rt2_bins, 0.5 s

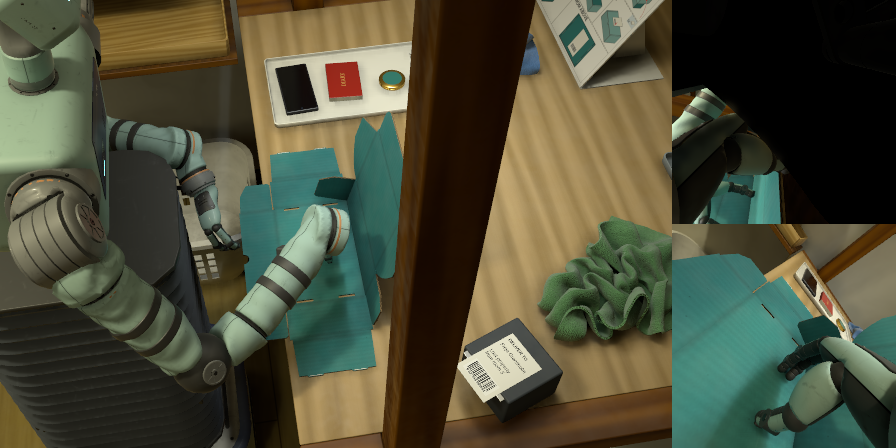R 434 -34 815, 10 0 -100, 15 99 2, 48, tips 12 9 104, 18 70 106, 3 70 105. L 253 11 799, 44 -24 -86, -2 96 -28, 0, tips 12 -45 103, 22 -40 101, 3 -45 106. Base. Camera 309 -953 2082, 9 60 -79, 99 -17 -1

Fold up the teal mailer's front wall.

0 128 128 128 128 128 128 104 128 128 128 128 128 128 128 128 128 133 127 128 128 128 128 255 128 128 128 128 129 129 128 128 128 128 128 128
